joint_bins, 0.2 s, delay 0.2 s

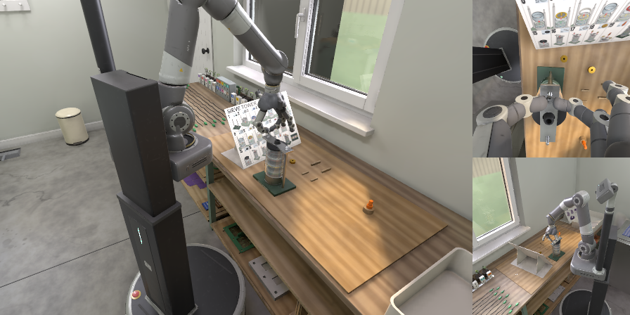R joints 22 8 -2 127 -13 53 -18, 424 -157 242, 0 0 -100, 94 -33 0, 8, tips 0 -19 158, 30 100 173, 0 13 160, -30 99 174. Torso joints 804. Base. Camera -479 -742 780, 64 55 -53, 65 -76 0

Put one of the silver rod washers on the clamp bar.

128 130 128 130 130 123 129 0 128 128 128 128 128 128 128 128 128 128 128 128 128 128 128 128
